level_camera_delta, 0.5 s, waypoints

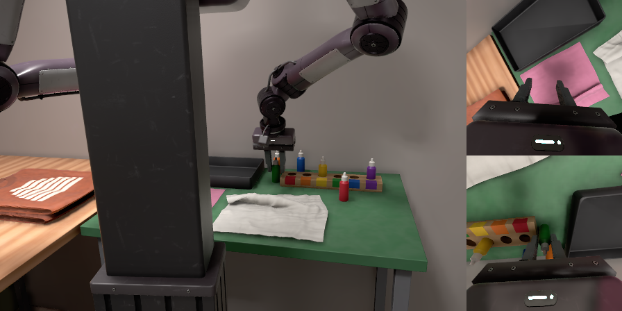R 108 371 1105, 8 95 29, -96 0 28, 26. L -182 271 1030, 3 94 34, 63 24 -73, 50. Base. Camera 416, -1 29 96, 100 4 0

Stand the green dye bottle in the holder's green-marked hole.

R500478500500500500491 L500500500 B500500500
